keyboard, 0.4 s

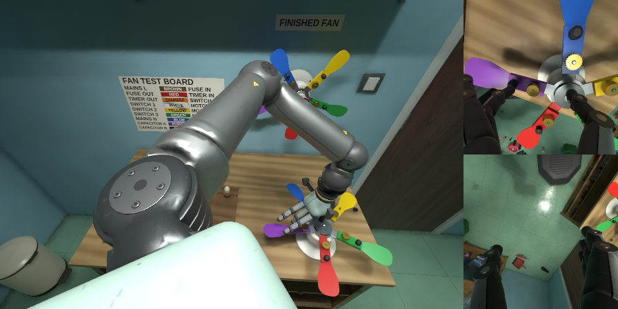R 538 327 -120, 0 100 0, -44 0 90, 126, tips 0 -75 145, 23 74 147, 0 74 147, -23 74 147. L 265 647 364, -8 100 -1, 97 8 24, 86, tips 0 53 145, 23 -103 129, 0 -51 147, -23 -102 130. Base. Head 64 42. Camera 786, 0 67 74, 100 0 0

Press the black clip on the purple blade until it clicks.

L> d2 f7 s1
